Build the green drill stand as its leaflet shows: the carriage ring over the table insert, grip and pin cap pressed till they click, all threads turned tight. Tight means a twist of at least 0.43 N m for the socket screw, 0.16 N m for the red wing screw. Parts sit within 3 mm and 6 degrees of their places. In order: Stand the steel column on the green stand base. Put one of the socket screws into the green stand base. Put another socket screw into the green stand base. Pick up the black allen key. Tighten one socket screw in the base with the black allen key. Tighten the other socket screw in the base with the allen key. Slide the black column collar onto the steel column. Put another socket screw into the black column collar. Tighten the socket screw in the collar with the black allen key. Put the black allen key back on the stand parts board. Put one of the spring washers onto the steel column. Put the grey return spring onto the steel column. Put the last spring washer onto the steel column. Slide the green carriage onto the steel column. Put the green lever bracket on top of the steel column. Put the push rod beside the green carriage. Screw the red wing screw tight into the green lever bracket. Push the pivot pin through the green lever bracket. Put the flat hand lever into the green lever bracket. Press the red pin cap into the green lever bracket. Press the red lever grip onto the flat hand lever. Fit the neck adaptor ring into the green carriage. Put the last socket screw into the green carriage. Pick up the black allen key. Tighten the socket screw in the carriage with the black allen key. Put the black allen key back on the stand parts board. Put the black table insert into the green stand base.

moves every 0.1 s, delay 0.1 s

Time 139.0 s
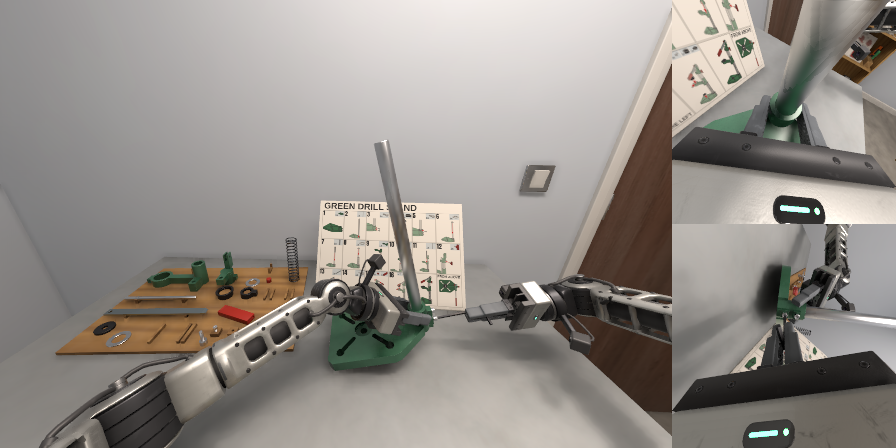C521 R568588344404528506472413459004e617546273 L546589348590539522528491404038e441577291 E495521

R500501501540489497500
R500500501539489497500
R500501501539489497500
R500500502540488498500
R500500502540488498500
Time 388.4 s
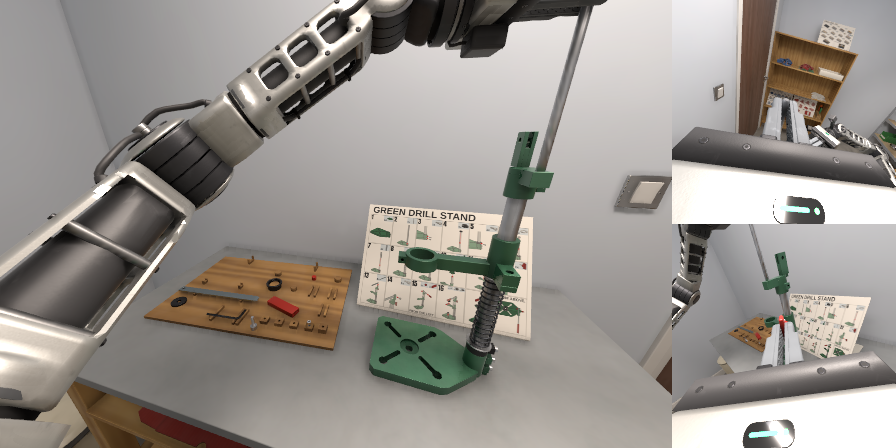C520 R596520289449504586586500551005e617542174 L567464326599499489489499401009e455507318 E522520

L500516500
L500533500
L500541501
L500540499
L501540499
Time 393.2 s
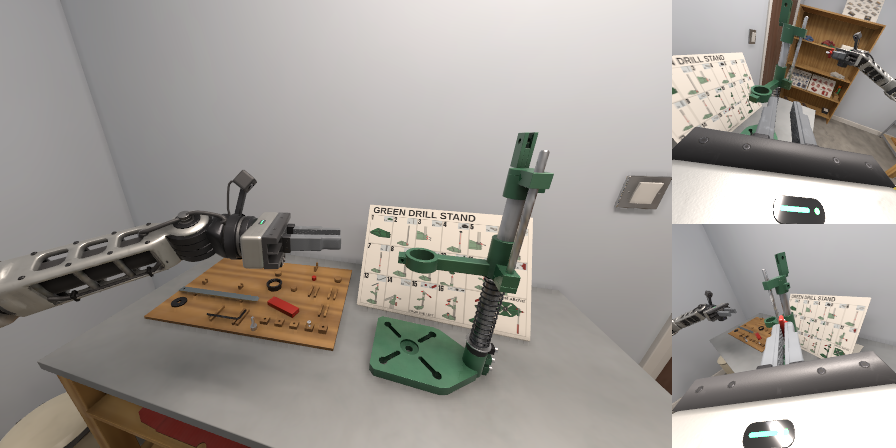C520 R596520289449504586586500551005e617542175 L500536331600503503503500400020e385544290 E522520

hold
L500500500
R500498500 L500498500
R500491500e500491500 L500491500e500490500
R500483500e500481500 L500483500e500480500
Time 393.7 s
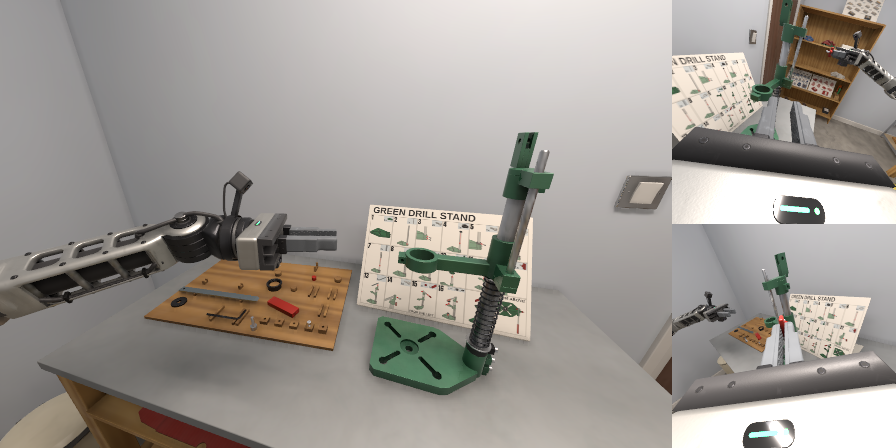C520 R596519289449504586586500551005e617542175 L499535331600503503503500400020e385544290 E522520

R500477500e500476500 L500477500e500476500
R500475500e500477501 L500475500e500477500
R500475500e500477501 L500475500e500477500
R500479500e500477499 L500479500e500478500
R500486500e499482499 L500486500e500482500
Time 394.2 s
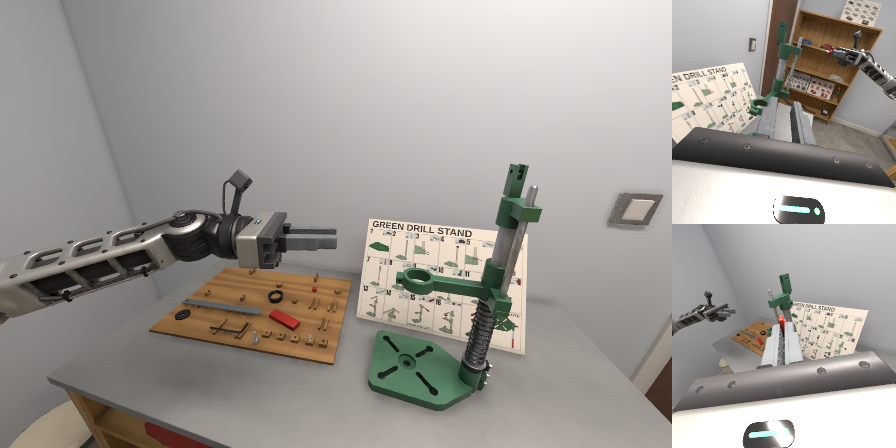C520 R596519290449504586586500551005e617543175 L499535331600503503503500400020e385545290 E522520

hold
hold
hold
hold
hold
R497503514502493497500
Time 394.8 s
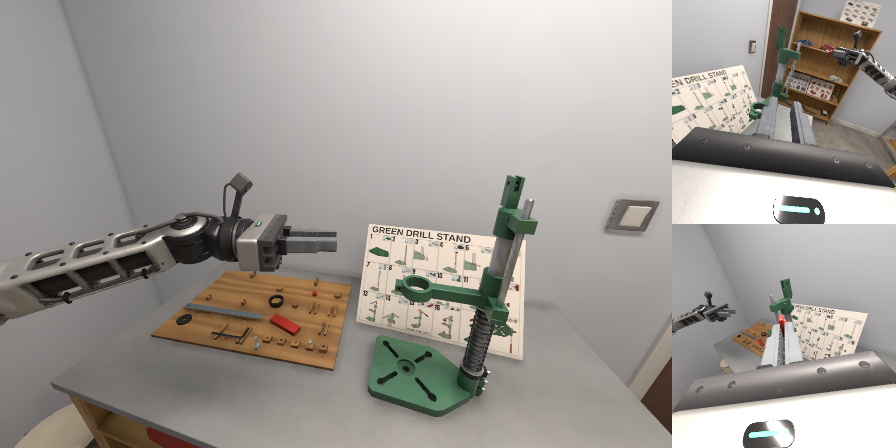C520 R596520290449504586586500551005e617542174 L499536331600503503503500400020e385543290 E522520

R494507528504486495500
R494510536505484495500
R496511535505484495500
R496510534506484495500
R496510535506484495500
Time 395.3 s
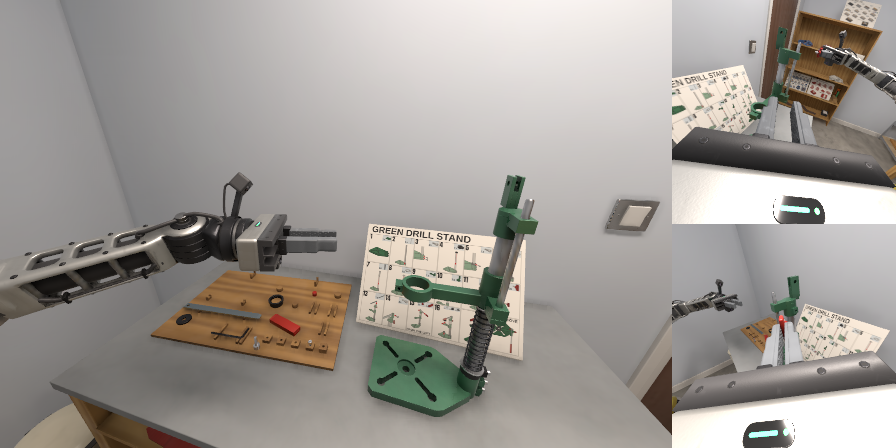C520 R594524303431503572572490569005e624537193 L499536331600503503503500400020e385543290 E522520

R496510535507484495500
R496509533507484496500
R495509532507484496500
R492508530507484497500
R487507525507485497500
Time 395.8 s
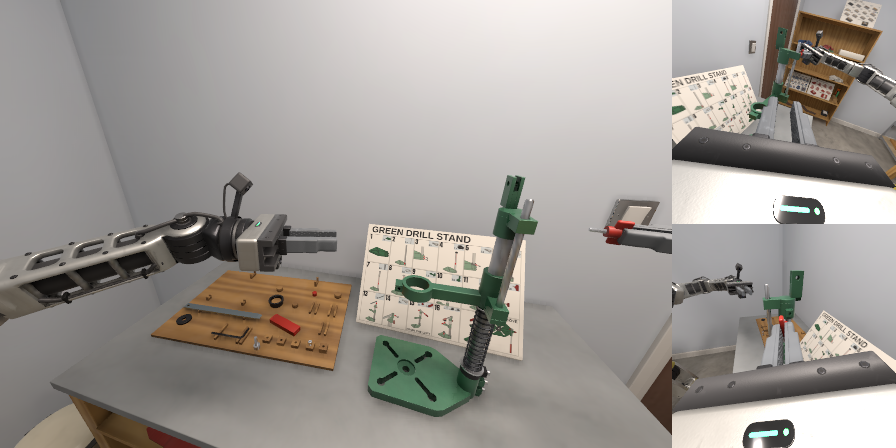C520 R592529321412502548546475585005e624535225 L499536331600503503503500400020e385543290 E522520

R484505520510486497500
R488502511523491492500
R494501504537496488500e494502512
R499499500544500486500e500502500
R499500500546500486500
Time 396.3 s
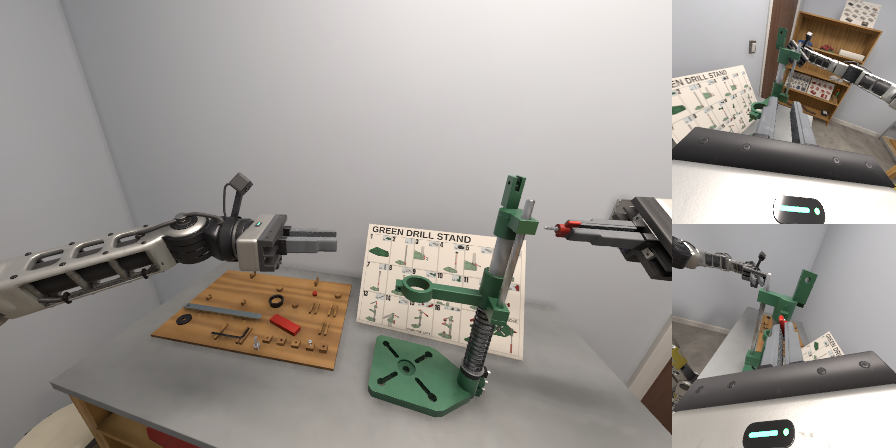C521 R586532329404501529523441577005e616537245 L499536331600503503503500400020e385543290 E522520

R499500501546500486500
R498499501542499487500
R495500501526500492500
R493500502510500497500
hold
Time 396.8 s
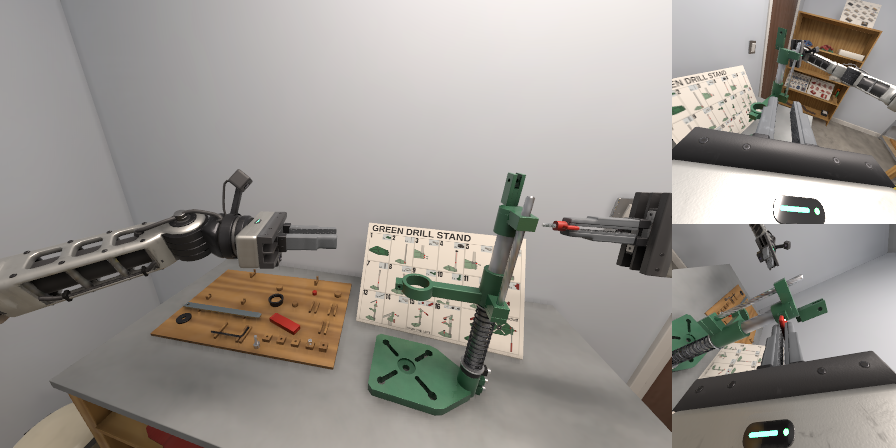C520 R584530330405501530503401515005e616539245 L499535331600503503503500400020e385543290 E522520

R498500501
hold
hold
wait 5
R499500500
R498500501
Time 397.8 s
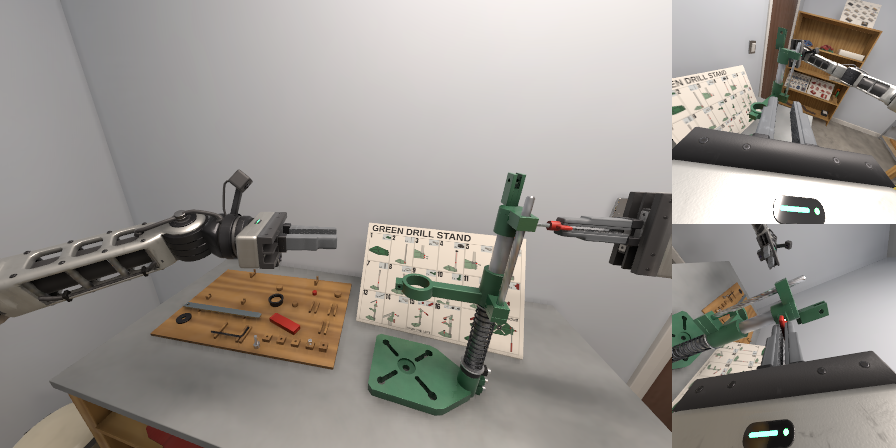C520 R583530330404501530503401515005e616539246 L499535331600503503503500400020e385543290 E522520

R497501501
R496501501
R496500501500501500500
R497500501
hold
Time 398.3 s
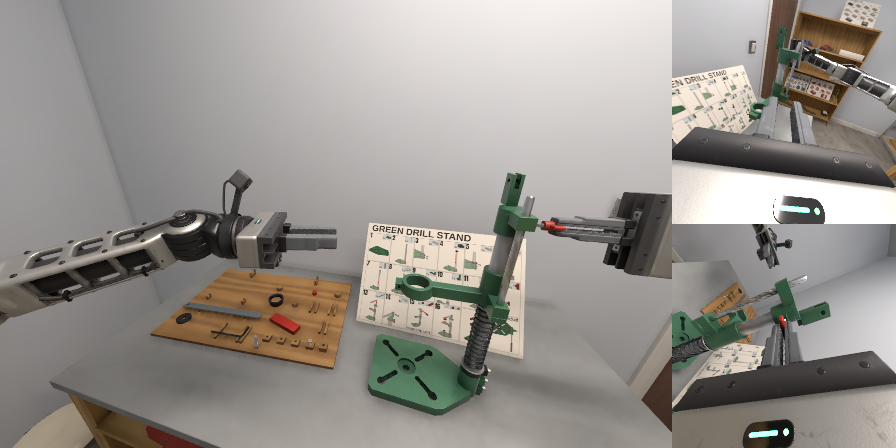C520 R582530331405501530503401515005e616540245 L499535331600503503503500400020e385543290 E522520

hold
R499500500
hold
hold
R498500501
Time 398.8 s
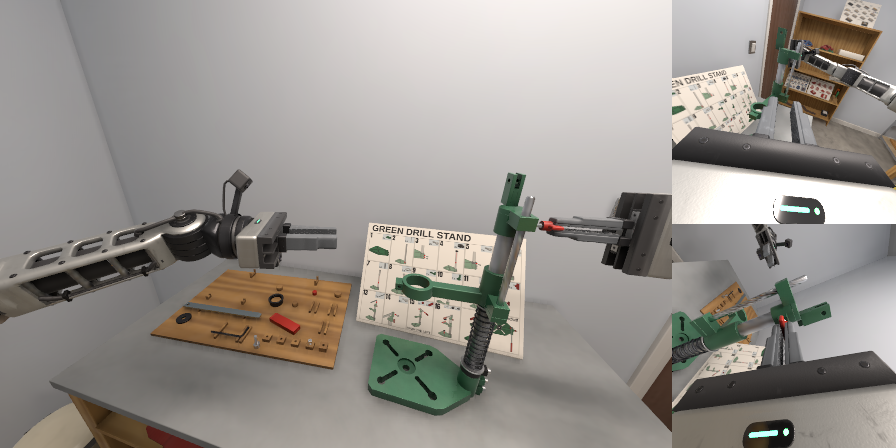C520 R581531331405501530503401515005e616540245 L499535331600503503503500400020e385543290 E522520

R496500501
R495500501
R496500501e500496501
hold
hold
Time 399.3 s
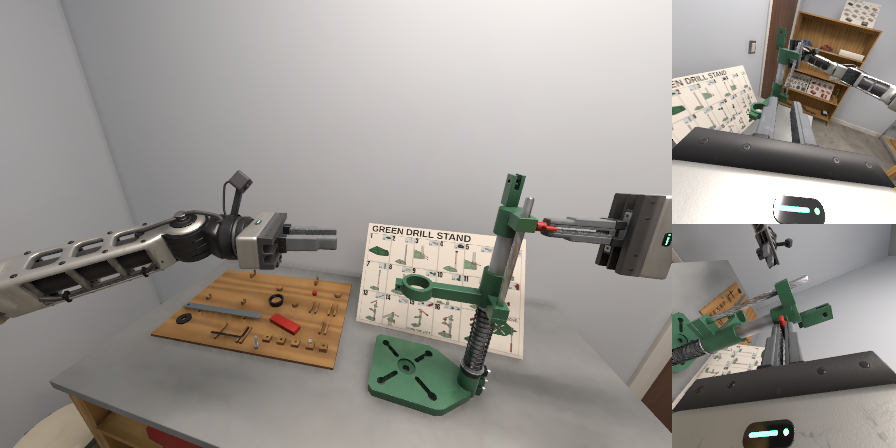C520 R579531332405502530503401515005e616540245 L499536331600503503503500400020e385543290 E522520

R500500500
hold
R500500500497500501500
R500500500479500506500
R500499500459500513500
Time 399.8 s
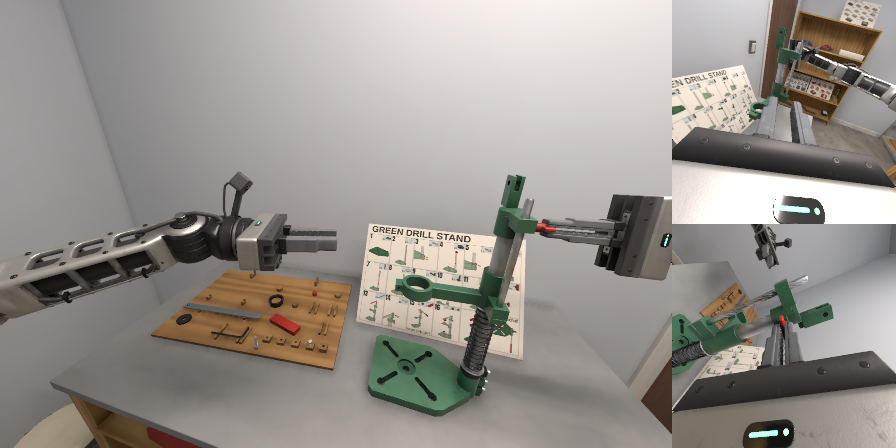C520 R579531332405501530505402520005e616540245 L499536331600503503503500400020e385543290 E522520

R500499500450500516500
R500500500449501516500e500489498
R500500500449501516500 Le500499500
R500499500449501516500
R500499500450501516500
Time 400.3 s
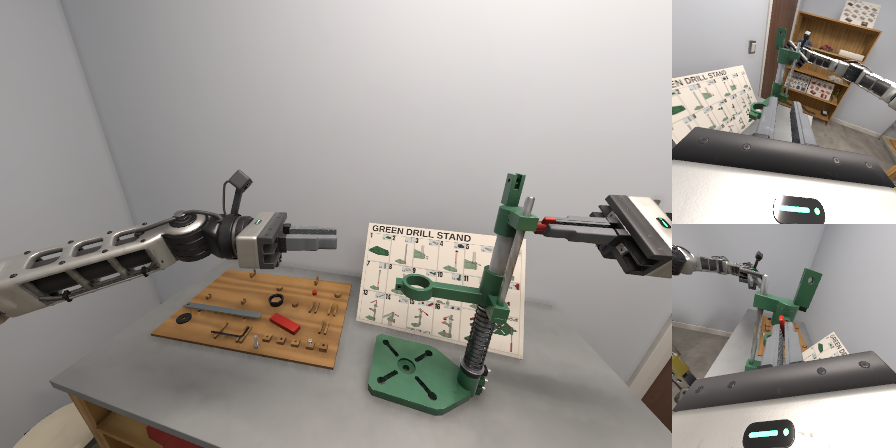C520 R579531332405502530527461588005e616535245 L499535331600503503503500400020e385544290 E522520

R500500500450501516500
R500499500449501516500
R500499500449501517500
R499499500449501517500
R500499500449500517500e498492501
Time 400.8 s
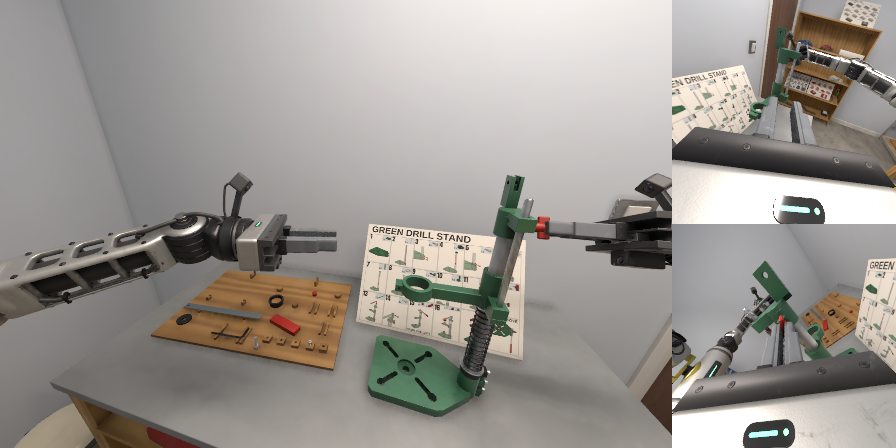C520 R579532332405502530526556579005e616532244 L499536331600503503503500400020e385543290 E522520

R500500500449500516500
R500500500449501516500
R499500500449501516500e498490500
R500500500449501516500
R500500500449501516500
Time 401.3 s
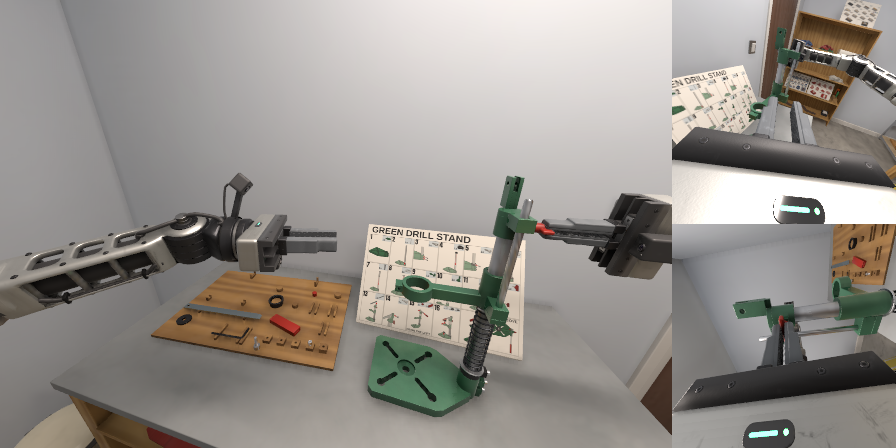C520 R579532332405502530501600498005e615527245 L499536331600503503503500400020e385543290 E522520

R500500500449501516500
R500500500449500516500e496492502
R500500500449500516500
R499500500449501516500
R499500500449501516500
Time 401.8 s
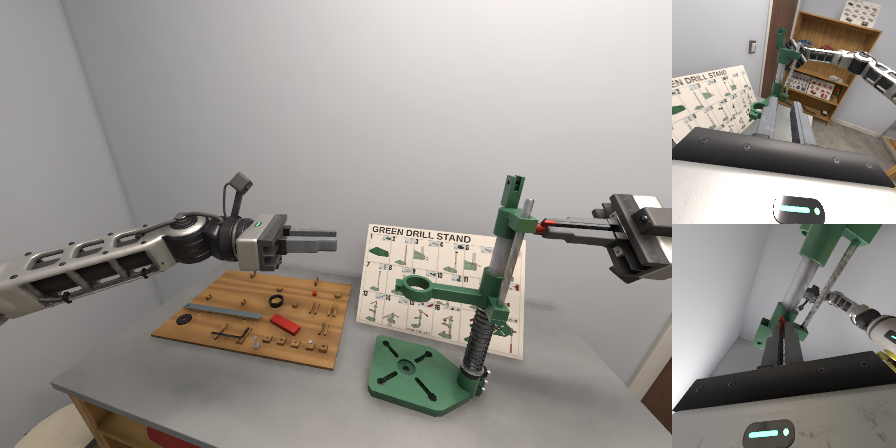C520 R579531332405502530475553419005e614523245 L499536331600503503503500400020e385543290 E522520

R500500500449501516500e500499500
R500500500449501517500
R500500500449501517500e502504500
R500500500449500517500
R500500500449500517500
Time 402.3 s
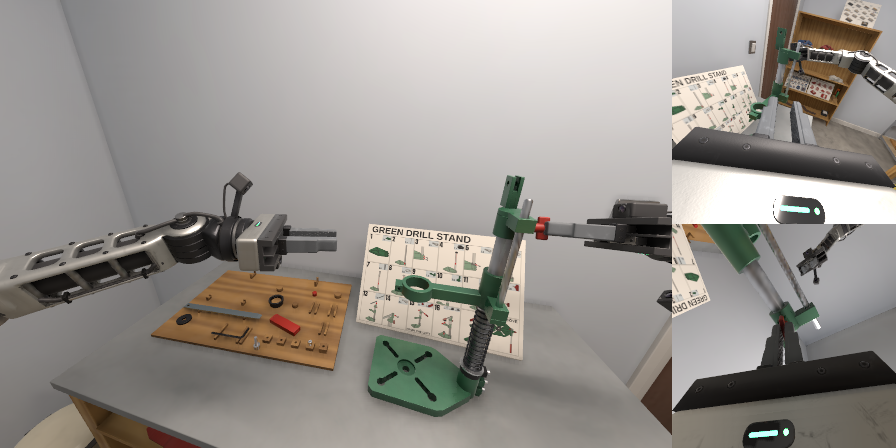C520 R579532332405501531473449418005e613523245 L499536331600503503503500400020e385543290 E522520

R500500500452500515500
R500500500470500509500
R500500500489500504500
hold
hold
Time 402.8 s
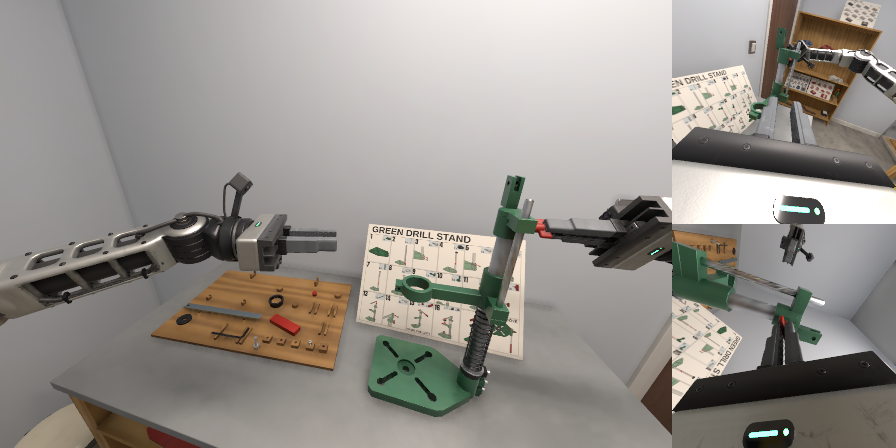C520 R579532332405501530483415451005e613521246 L499536331600503503503500400020e385543290 E522520

R500499500500500500537
hold
hold
hold
R500501500503500499500
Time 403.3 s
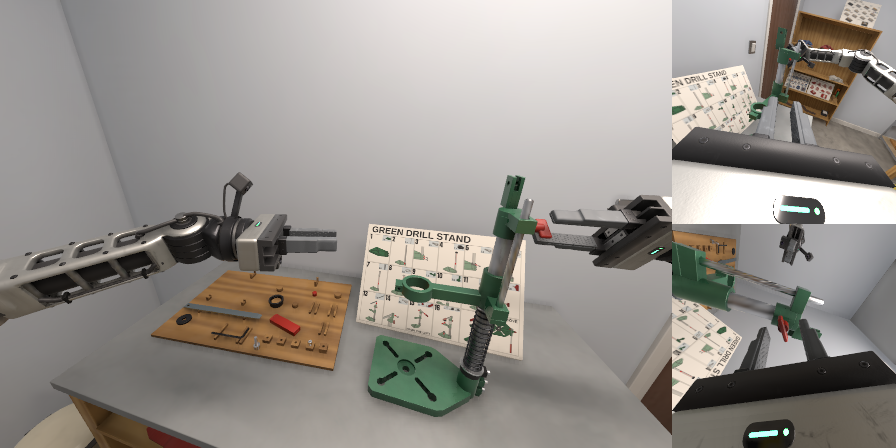C520 R579531332405501530483415451042e613521246 L499536331600503503503500400020e385543290 E522520

R500501500521500493500
R500500500540500487500
R500500500549500484500
R500500500551500484500
R500500500551499484500
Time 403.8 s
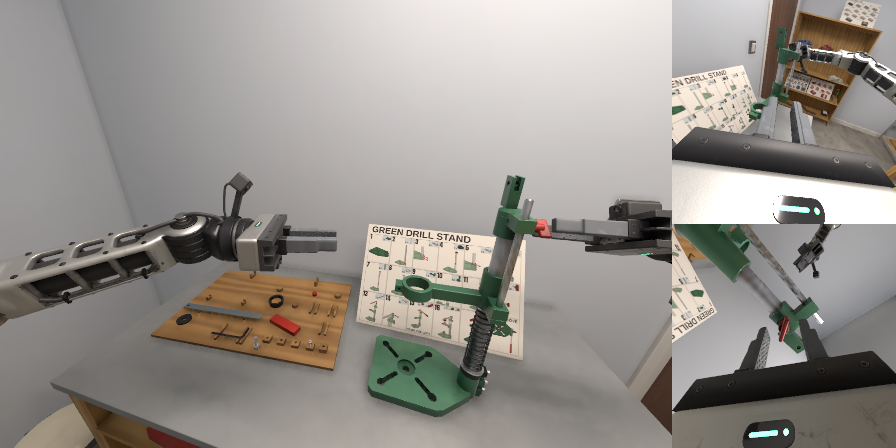C520 R579531332405501531471460413042e614524245 L499536331600503503503500400020e385543290 E522520

R501500500551499483500
R501500500551500483500
R500500500551500484500
R500500500551499484500e501507499
R500500500551499484500
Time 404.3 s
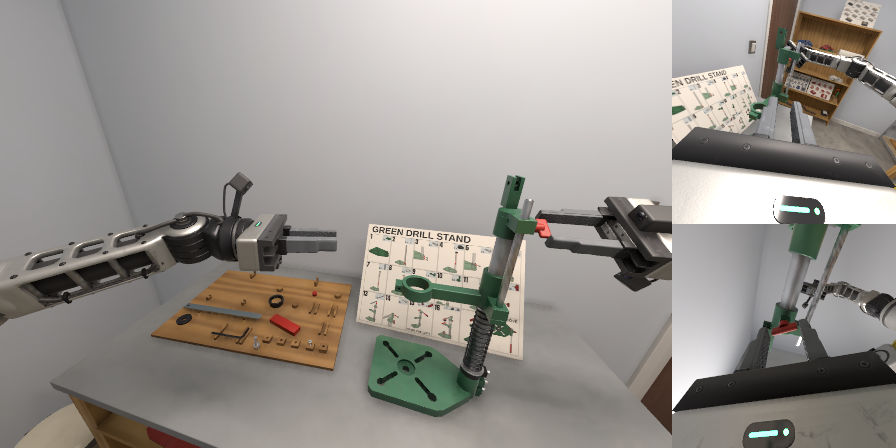C520 R579532332405501531475556421042e616529244 L499536331600503503503500400020e385543290 E522520

R500500500551499484500
R500500500550500484500
R500500500550500484500e501504498
R500500500551500484500
R500500500551499484500
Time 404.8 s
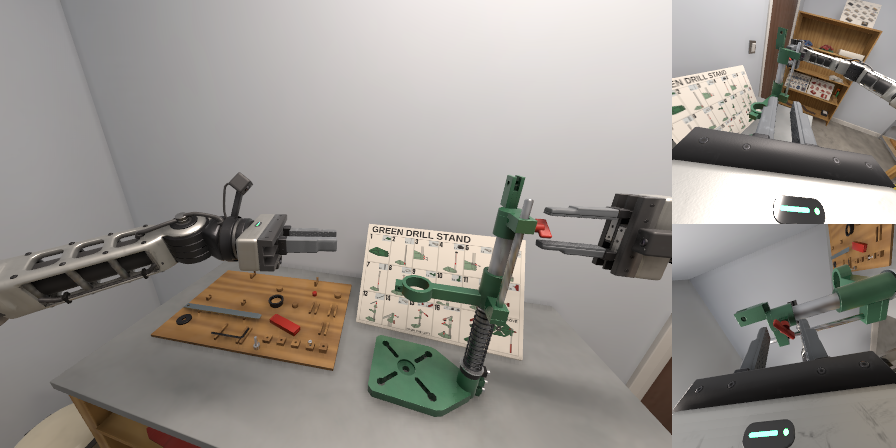C520 R579531332405502531502600501042e616533244 L499536331600503503503500400020e385543290 E522520

R500501500551499484500
R500500500551500484500
R500500500551500484500
R500500500551499483500e499506499
R500500500551499483500
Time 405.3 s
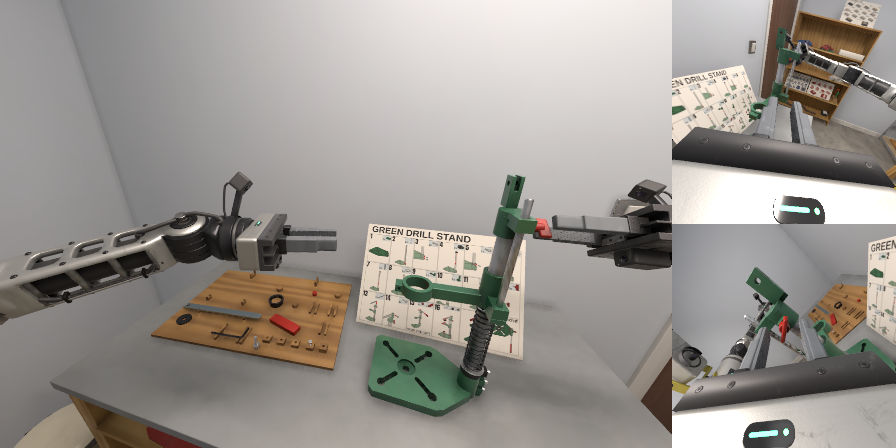C520 R579531332405501531527553581042e616538244 L499536331600503503503500400020e385543290 E522520

R500499500551499484500
R500500500551499484500
R500500500551500484500e500506500
R499500500551500484500
R500500500551499484500
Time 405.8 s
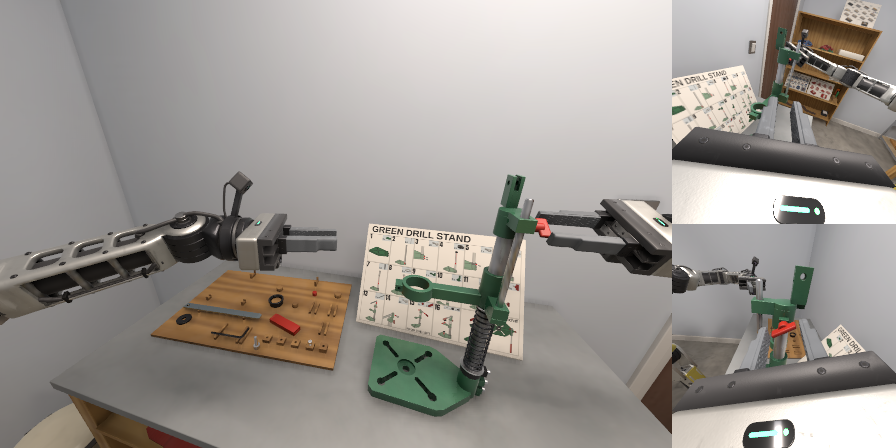C520 R579531332405501531527457586042e616542245 L499536331600503503503500400020e385544290 E522520

R500501500550499484500
R500501500550500484500
R500500500548500484500
R500499500530499490500
Re499498501
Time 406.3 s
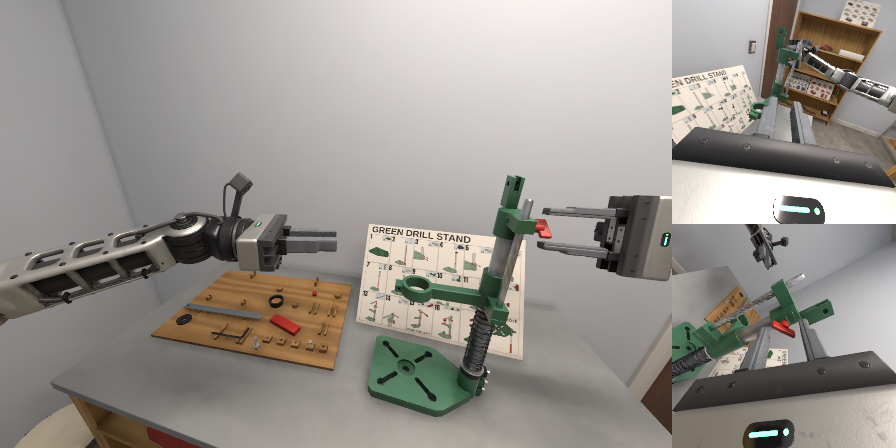C520 R579532332405502531504402518042e615547246 L499536331600503503503500400020e385543290 E522520

R500500500501500500500
hold
R500501500500500500500
R500500500
R500499500500500500460
R500499500500500500460
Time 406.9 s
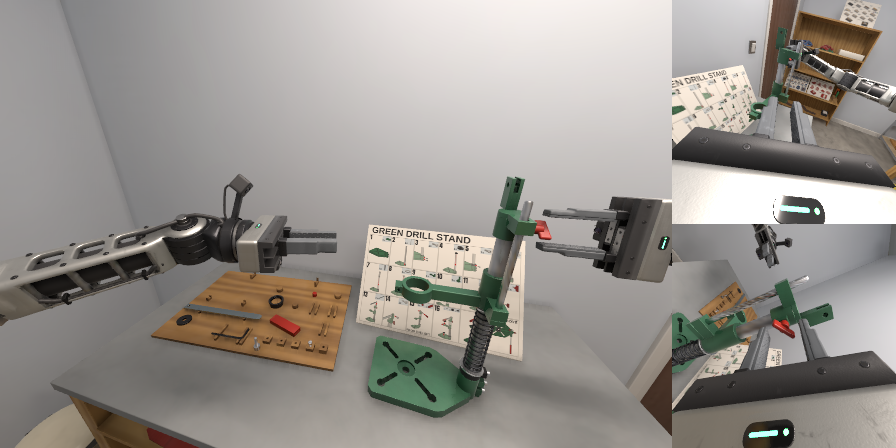C520 R579532332405501531503401515042e615548246 L499536331600503503503500400020e385544290 E522520

R500500500500500500469
hold
R500500500496500501500
R500500500479500507500
R500500500460501513500
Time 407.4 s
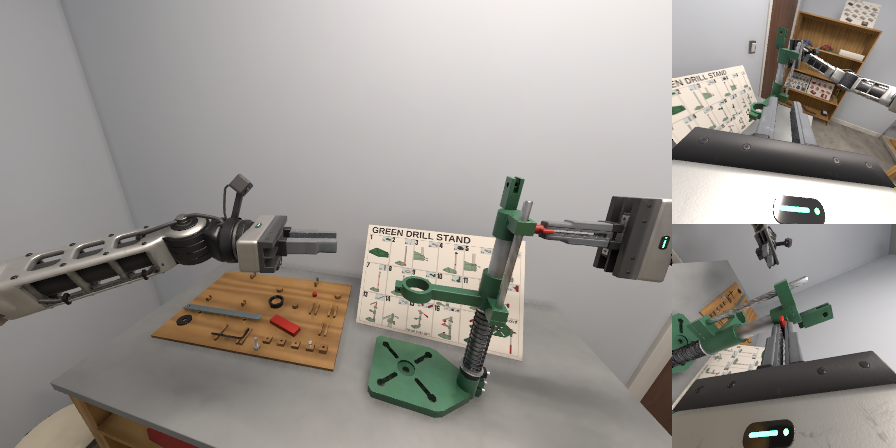C520 R579532332405502531505402521005e615547246 L499536331600503503503500400020e385543290 E522520

R500500500451501515500
R500500500449501516500e503489497
R500500500449501517500
R500500500449501517500
R500500500449500516500
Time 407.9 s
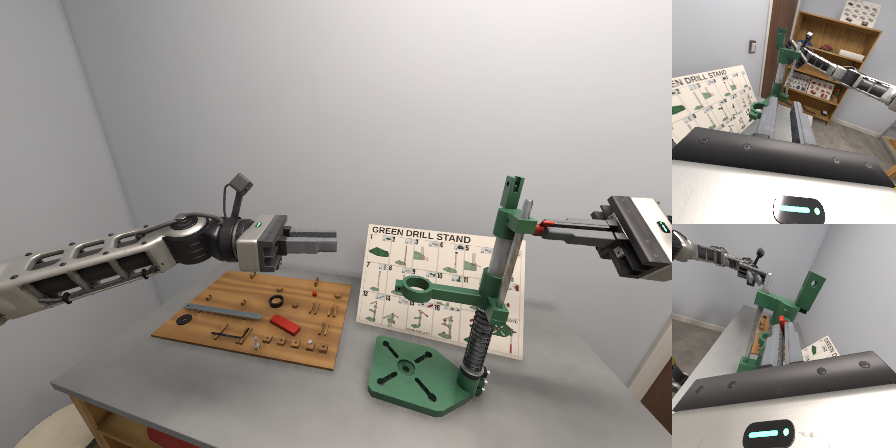C520 R579532332405501531528461588005e616542245 L499536331600503503503500400020e385543290 E522520

R500499500449500516500
R499499500449501516500e501490498 Le500501500
R500500500449501517500
R500500500450501517500
R500499500450501516500
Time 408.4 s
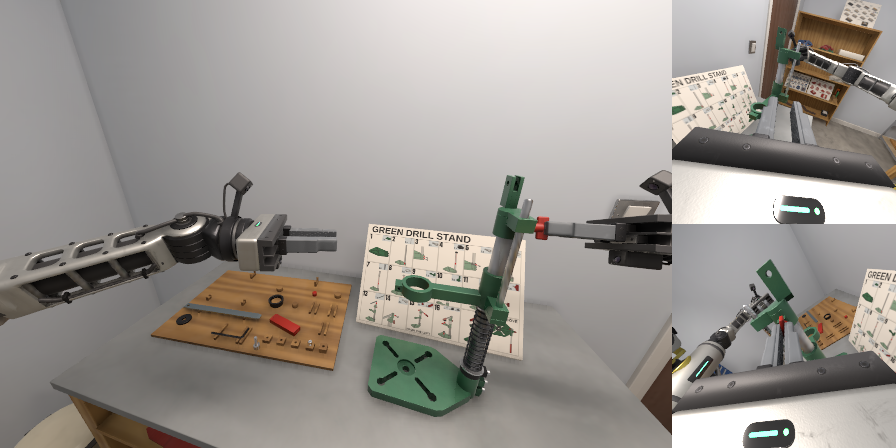C520 R579532332405501531526556579005e616538245 L499536331600503503503500400020e385544290 E522520

R500499500449501516500e500487498
R500499500449501517500
R500500500449501517500
R499500500449500517500
R499500500449500517500
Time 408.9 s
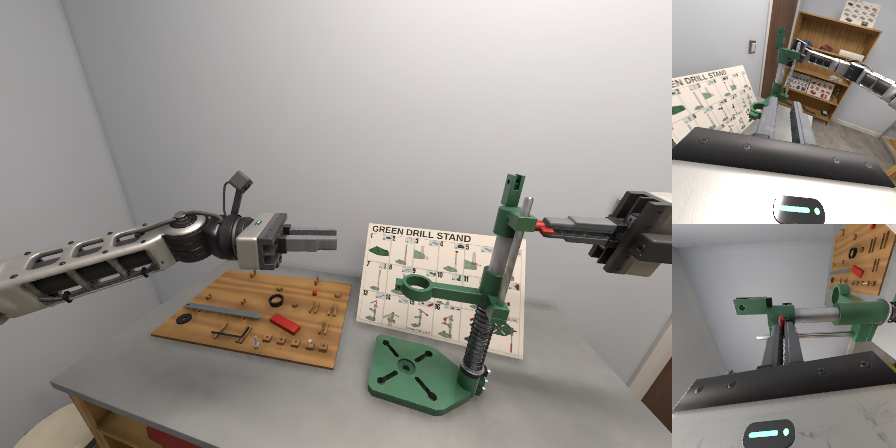C520 R579531332405502531501600498005e616533244 L499535331600503503503500400020e385543290 E522520

R500500500449500516500
R500499500449501516500e499488500
R500500500449501516500
R499500500449501516500
R499500500449500517500
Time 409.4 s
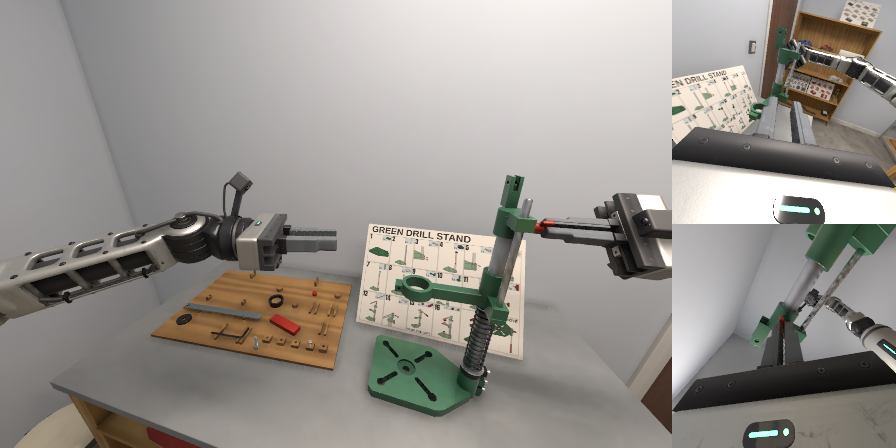C520 R579532332405502531475553419005e616529244 L499536331600503503503500400020e385544290 E522520

R499500500449500517500
R500500500449500516500e497491502
R500500500449500516500
R499500500449501516500
R499500500449501516500e497490502
